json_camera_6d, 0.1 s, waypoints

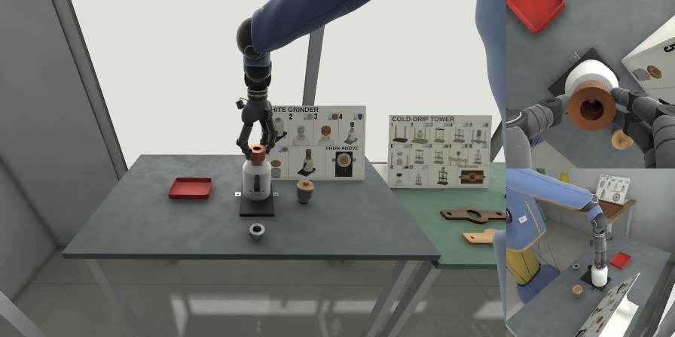R 12 -61 814, 0 84 54, 71 -38 59, 47, tips 0 -35 176, 15 34 177, -15 34 178. Base. Camera 582, 0 -84 -54
{"arm": {"position": [0.012, -0.061, 0.814], "rotation": [-0.702, -0.389, 0.597, 0.713, -0.379, 0.590], "gripper": 0.047, "thumb": [0.000, -0.035, 0.176], "index": [0.015, 0.034, 0.177], "middle": [-0.015, 0.034, 0.178]}, "base": [0.000, 0.000, 0.000]}

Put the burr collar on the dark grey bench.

{"arm": {"position": [0.012, -0.060, 0.814], "rotation": [-0.703, -0.387, 0.597, 0.711, -0.379, 0.592], "gripper": 0.033, "thumb": [0.000, -0.003, 0.164], "index": [0.015, 0.010, 0.170], "middle": [-0.015, 0.009, 0.170]}, "base": [0.000, 0.000, -0.001]}
